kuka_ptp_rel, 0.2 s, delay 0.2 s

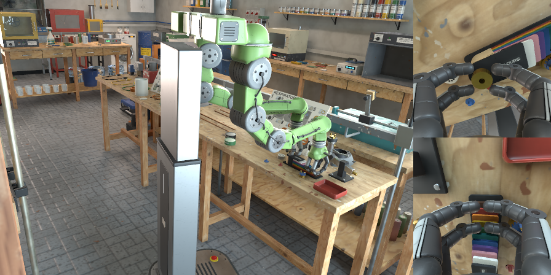R joints -13 3 34 61 145 110 -36, 553 -90 839, 14 4 -99, -96 -23 -14, 3, tips 18 -10 130, 18 9 130, -18 10 131, -18 -9 130. L joints -17 -8 70 31 38 -114 132, 511 63 875, 0 0 -100, -23 -97 1, 22, tips 18 19 130, 18 -19 130, -18 -19 130, -18 19 131. Torso joints 774. Base. Camera -502 -1263 1574, 35 86 -37, 93 -36 5

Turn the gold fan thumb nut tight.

R: GRIP(2.6)
L: PTP_REL {A1 -0.04, A2 -0.28, A3 0.78, A4 -1.03, A5 -0.60, A6 0.96, A7 7.49}
L: GRIP(10.8)
L: SET_thumb({thumb_x 0.0, thumb_y -3.4, thumb_z 0.0})
L: SET_index({index_x 0.0, index_y 3.2, index_z 1.4})
L: SET_middle({middle_x 0.0, middle_y 2.4, middle_z 1.4})
L: SET_ring({ring_x 0.0, ring_y -3.1, ring_z 0.7})
